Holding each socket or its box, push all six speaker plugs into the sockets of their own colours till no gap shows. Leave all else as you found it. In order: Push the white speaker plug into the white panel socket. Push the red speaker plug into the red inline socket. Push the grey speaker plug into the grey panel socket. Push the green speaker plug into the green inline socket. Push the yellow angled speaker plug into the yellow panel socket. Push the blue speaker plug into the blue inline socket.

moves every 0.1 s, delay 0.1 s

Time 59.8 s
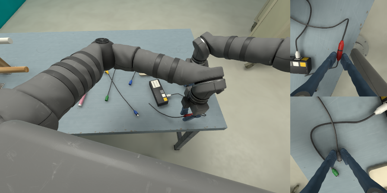C558 R562656364500600500401500513012e606557303 L548647311500600501521501402013e468580339

L506528499500498500515e504513494
L502515500
hold
hold
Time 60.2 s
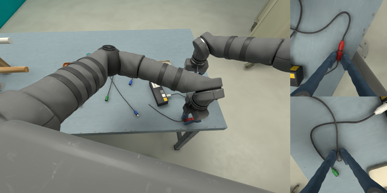C558 R562656364500600500401500513012e607557303 L551656311499600500524501403020e472584336

hold
L500501500
hold
hold
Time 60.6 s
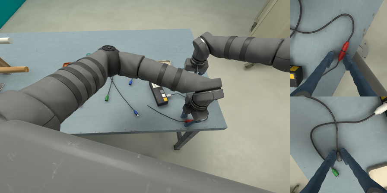C558 R562656364500600500401500513012e607557303 L551656311500600500524501403028e472585336

hold
hold
hold
hold
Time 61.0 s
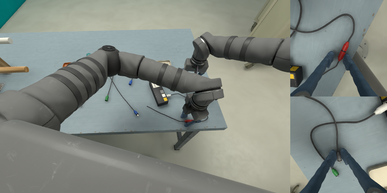C558 R562656364500600500401500513012e607557303 L551656311500600500524500403028e472585336

hold
hold
hold
R500493500 L499490499
R500485501 L498478499
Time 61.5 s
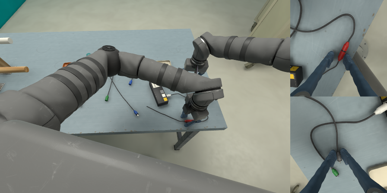C558 R562656364500600500401500513012e607557303 L551656311500600500524500403028e471585336

R501473503 L493461500
R502465504501501502500 L484452502500499500500
R505460505501505505500 L468457507500498500500
R508459507502508509500 L452470513499496500540
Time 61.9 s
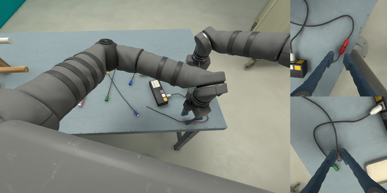C558 R562649365500600500401499513012e608553302 L549646311500600501524501403028e470579338

R510465507502510510500 L441485517499495500540e439493512
R509473507502510510500 L437494520499493500540e433499508
R506484504501507507500 L442499521499484501540e437504503
L452502523499474501540
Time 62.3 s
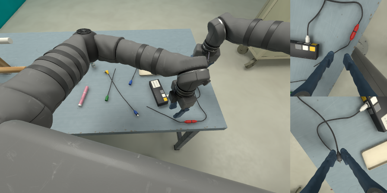C558 R564638367490599503403490522012e614549298 L532639315501600500529500404029e453575343

R502497501 L467503522499465501529
L481503521500460501500
L492504518500458501500
L499504517500457501500
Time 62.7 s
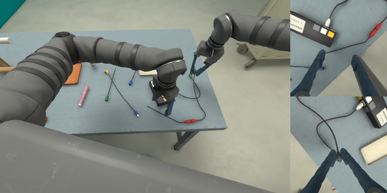C558 R566636368487599504404486525012e616549296 L519639323501600499563499423078e437578342

L503504515500457501500e501509497
L506504516500456500500e503506499
L507504515500456500500e505500500
L508504514500456500500e506500500
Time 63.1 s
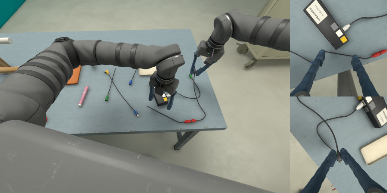C558 R566636368487599504404486525012e616549296 L520640328500600499590500456078e437581341

L508504514501457500500e507498501
L508504514501458500500e507501500
L507503513500463500500e506503499
L505503510500471500500e504502500
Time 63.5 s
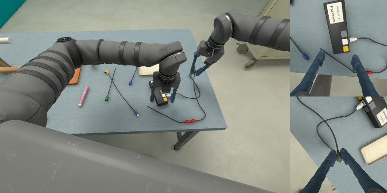C558 R566636368487599504404486525012e616549296 L522642332500600500600500502078e439581341

L503502506500482500500
hold
L501500501
L501500500500499500500
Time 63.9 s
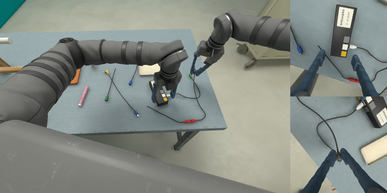C558 R566636368487599504404486525012e616549296 L524643335500600500596500528078e440581341

hold
L500500500
L500504500500500500494
L500512500
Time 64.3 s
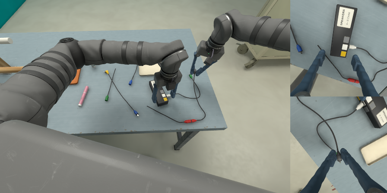C558 R566636368487599504404486525012e616549296 L524642335500600500596500529078e441581341

L500521500
L500527500e500507498
L500526500501500500500e500504499
L500521500e500502499
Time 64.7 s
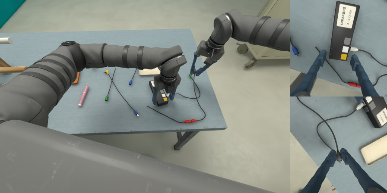C558 R566636368487599504404486525012e616549296 L524649335500600500596500529072e441584340

L500513500
hold
hold
hold
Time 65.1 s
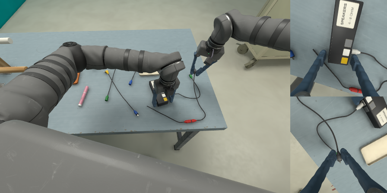C558 R566636368487599504404486525012e616549296 L524653335500600500596500529072e441584340

L500501500500500500460
L500500499500500500460
L500500500500500500460
hold
L500500500500500500460
L500500500500500500460
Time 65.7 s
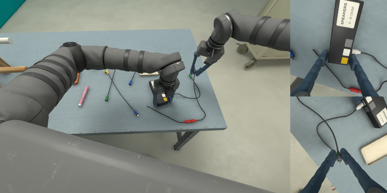C558 R566636368487599504404486525012e616549296 L524653335500600500596500529057e441584340

L500500500500500500490
L500500500500500500490
L500500500500500500490
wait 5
L500489500
L499477501500502499500
L496465505499510496500
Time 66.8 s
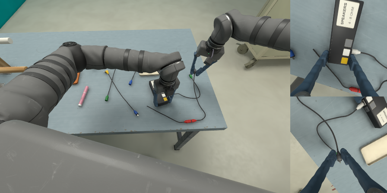C558 R566636368487599504404486525012e616549296 L524652335500600500596500529056e441584340

L492460510499520491500
L489466514499530487500
L487476517500537484500
L486486518501540482500
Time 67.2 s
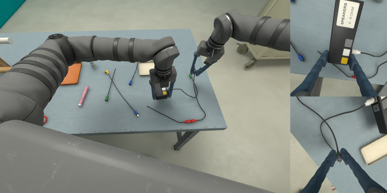C558 R566636368487599504404486525012e616549296 L522641338510600498599490507056e434578342

R499500499500500501500 L485491519503541480500
R494498493502500507500 L486494520506540480500
R487495485504500515500 L487495520508540479500
R479491473507500527500 L489495520510539479500
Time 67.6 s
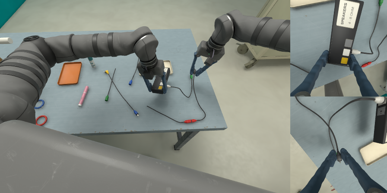C558 R565635367484599505405483525012e617549296 L517638344528596493588471463056e418577338

R471487463509500536500 L491496520512539479500
R460484457510501541500 L493495521514538479500
R452482455511501541500 L496496521516538480500
R443483458509501536500 L499495522518537480500
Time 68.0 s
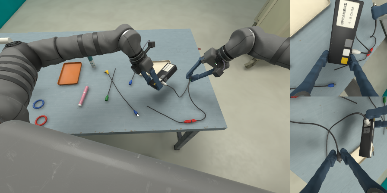C558 R556631353450585513417448521012e634557279 L516635347546588489556461427056e407577329

R438485462508500530500 L501496522520536480500
R433487466506500525500 L504496522522535480500
R432489471505500522500 L505496522523534480500
R439490482504500519500 L507497520525534481500
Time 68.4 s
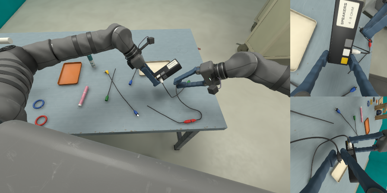C558 R535627344426564521438423516012e638572269 L515635357559580485513473405056e402580330

R451492495504500515500 L507496517525531482500
R469494505503500510500 L504497509519523486500
R485497509 L501498501512514491500
L499499497
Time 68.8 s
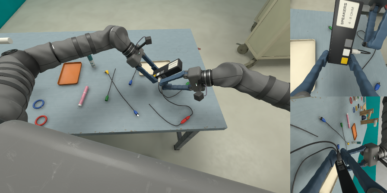C558 R520625342417551523451414513012e635580270 L517634362568572483479497402056e402583329

R500500505
L500500498
hold
R500500500
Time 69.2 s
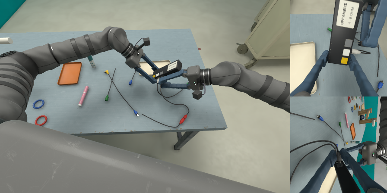C558 R519625343416549523452413513012e634582271 L517634361569571483476501403056e401584328

hold
hold
hold
hold
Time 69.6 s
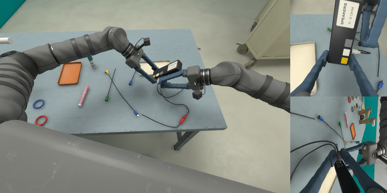C558 R519625343416549523452413513012e634582271 L517634361569571483476501403056e401584328

hold
hold
hold
hold
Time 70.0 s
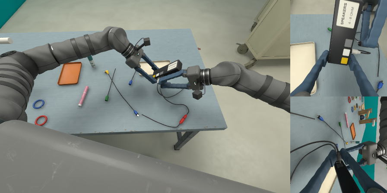C558 R519625343416549523452413513012e634582271 L517634361569571483476501403056e401584328

hold
hold
hold
hold
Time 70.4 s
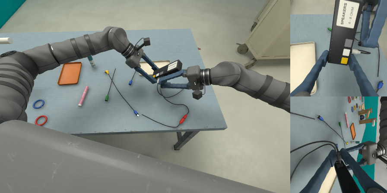C558 R519625343416549523452413513012e634582271 L517634361569571483476501403056e401584328

hold
hold
hold
hold
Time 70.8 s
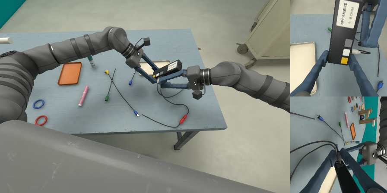C558 R519625343416549523452413513012e634582271 L517634361569571483476501403056e401584328

hold
R501501501
R501501503
R502502504500499501500
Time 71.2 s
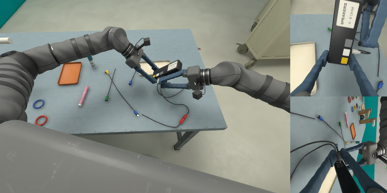C558 R520625343416550523452413513012e634582271 L517634361569571483476501403056e401584328

R502502504
hold
R500500502500499500500
hold
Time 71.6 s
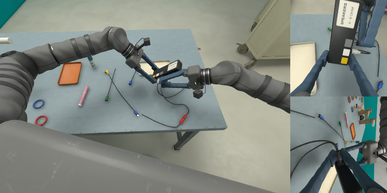C558 R520625345416549522453413512012e633583271 L517634361569571483476501403056e401584328

hold
R500500500
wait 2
R501501501
R501501502501500500500
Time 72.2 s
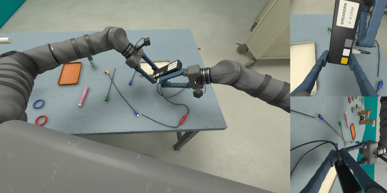C558 R520625345416549522453413512012e633583271 L517634361569571483476501403056e401584328

R501500503
R501500504
R501500506
R502500506
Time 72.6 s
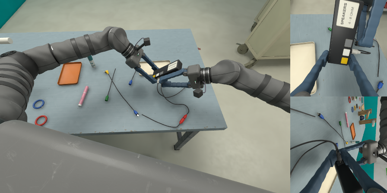C558 R520625346416549522453413511012e633583271 L517634361569571483476501403056e401584328

hold
hold
R501500502
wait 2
R501500503
R502500505 L500500498500502499500
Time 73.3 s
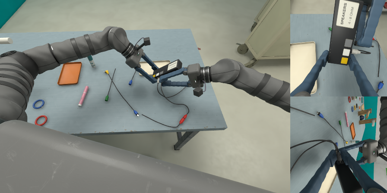C558 R520625347416549522453413511012e633583272 L517634362569571484476501403056e401584328

R502500506 L500500498501502499500
R503500507
R503500508
R503500509 L500499496501503499500
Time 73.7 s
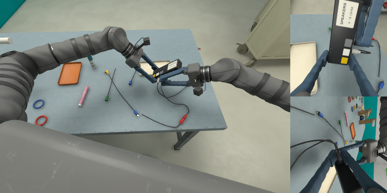C558 R521625347415549522453413511012e632583272 L517634362569571484476501403056e401584328

R503500509
R504500510 L501499495501504499500
hold
hold
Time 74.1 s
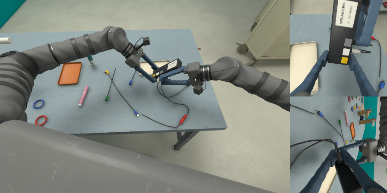C558 R521625348415549521453413511012e632584273 L516634363569571484476502403056e401584328

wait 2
R501500503500501500500 L500500497500501499500
R501500500500500500500 L500500499
R500500499 L500500500500500500500
hold
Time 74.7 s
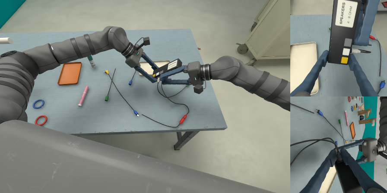C558 R521625349415549521453413511012e631584273 L517634363569570484475502403056e401584329

R500500498 L500499500500500500500
R499500497
hold
hold
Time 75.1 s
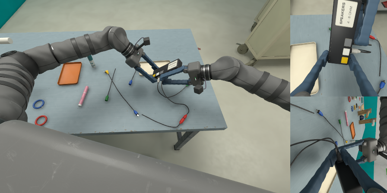C558 R521625349415549521453413511012e632584273 L517634362569571484475502403056e401584329

hold
R500501501
R501501504500500500510
R501500503500500500507
R501500501
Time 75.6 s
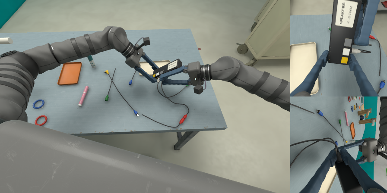C558 R521625349415549521453413511012e632584273 L517634362569571484475502403056e401584329

R505497496
R510493490
R519487480
R526483472e524483471
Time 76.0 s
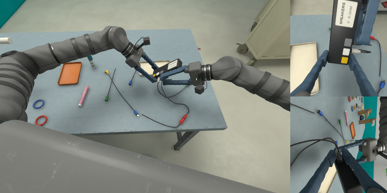C558 R522625348415549521453413511019e633583272 L517634363569570484475502403056e401584329

R528486475498500498500e523481474 L500500500
R528492483496501496509 L500500500499499500500
R531497490493502492500 L499500498496495503500
R537499493491503489500 L498499495492490507500
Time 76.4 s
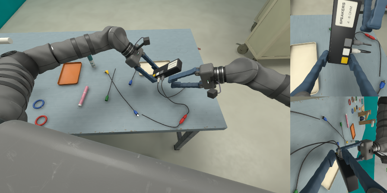C558 R531620341416550521451414513019e639578264 L517634363569570484475502403056e401584329

R542500493490504486500 L497497490487483512500
R545500494490505485500 L495496487482476516500
R546501495490506485500 L495495485480471519500
R547502496489506484500 L494495485480469520500
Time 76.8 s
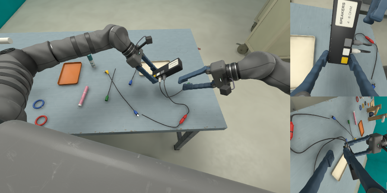C558 R543620338425563519441422523028e643570260 L516633360564576486492488401056e401581330

R546504500488508482500 L495495485481467520500
R543507505487509480500 L494495484482466520500
R537510512486511479500 L494495484483464519500
R532513518486512478500 L494495484484463519500
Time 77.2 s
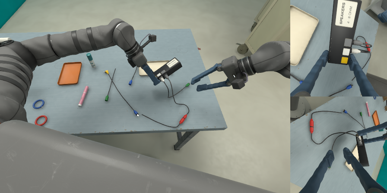C558 R558621338439578516431438537028e645562259 L514632355550586488531470410056e403576332

R525515523487513478500 L495496484486463519500
R519517527488513477500e474477545 L496496484488462518500
R514519530489514477500 L498497484490462518500
R511520533490515477500 L499499483491461518500
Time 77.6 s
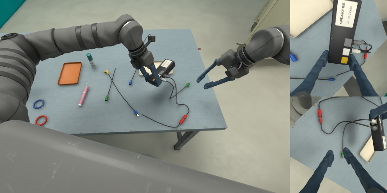C558 R567626344460591510426462555028e640556270 L512631350536593492570467436056e408573336

R510520534491515477500 L502501483493460517500
R509520533492515477500 L505504481495460517500
R507517529494513480500 L512510480497460517500
R505513523496511484500 L520517479499461517500
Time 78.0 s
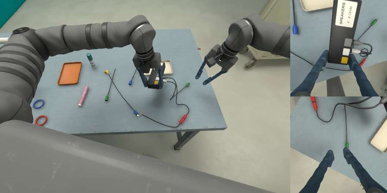C558 R571631352485599503429487569028e630549284 L514630341520598495595480477056e418570335

R504508515498507490500 L529528478501464515500
L533537479502468513500
L527541484502478509500
R500500501500500499500 L517537490502487505500
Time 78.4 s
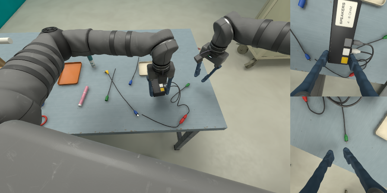C558 R572636361499600500436500576028e619549294 L520638338503600499599497516056e435574343

L507525496
L502514498
hold
hold
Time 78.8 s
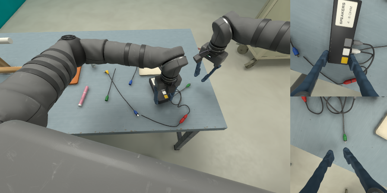C558 R572636361500600500436500576028e618549295 L524648335499600501596501527056e442579342

hold
hold
hold
hold
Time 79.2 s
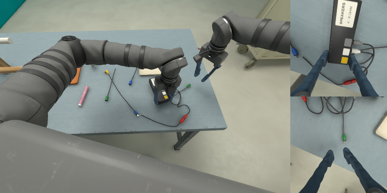C558 R572636361500600500436500576028e618549295 L524649335499600501596501527056e442580342

hold
hold
hold
hold
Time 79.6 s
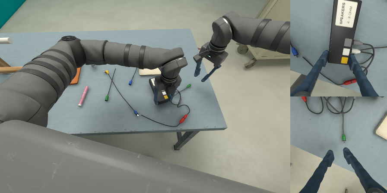C558 R572636361500600500436500576028e618549295 L524649335499600501596501527056e442580342

hold
hold
hold
L500501500
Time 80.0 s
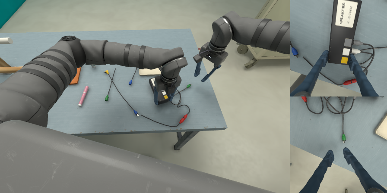C558 R572636361500600500436500576028e618549295 L524649335499600501596501527056e442580342

L500503500
L500506500
L500507500
L500507500
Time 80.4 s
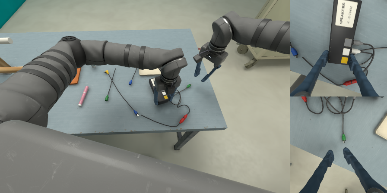C558 R572636361500600500436500576028e618549295 L524649335499600501596501527056e442580342

L500507500
L500507500
L500508500
L500507500
